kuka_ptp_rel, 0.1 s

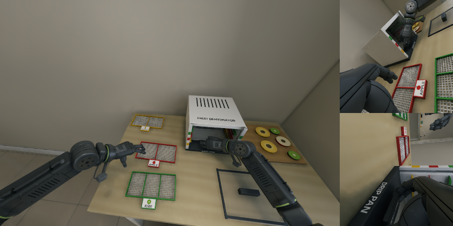R joints 4 36 -10 103 66 -50 -90, 519 -232 36, 66 -4 -75, 11 99 4, 52, tips 12 6 104, 20 70 106, 6 71 105, -9 36 47, -18 35 42. L joints 16 60 -35 130 63 -47 -6, 407 142 114, 12 -17 -98, -55 81 -21, 81, tips 13 8 104, 20 -86 105, 5 -87 105, -8 -34 57, -18 -33 51. Torso joints 822. Base. Camera 137 -3 620, 74 -3 -67, -4 -100 0

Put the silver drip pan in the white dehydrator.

R: GRIP(53.9)
R: SET_index({index_x 0.1, index_y 1.7, index_z 0.0})
R: SET_middle({middle_x 0.0, middle_y 1.8, middle_z 0.2})
L: GRIP(75.7)
L: SET_thumb({thumb_x 0.0, thumb_y -2.4, thumb_z 0.5})
L: SET_index({index_x 0.0, index_y 1.1, index_z 0.0})
L: SET_ring({ring_x -0.4, ring_y 0.0, ring_z -0.9})
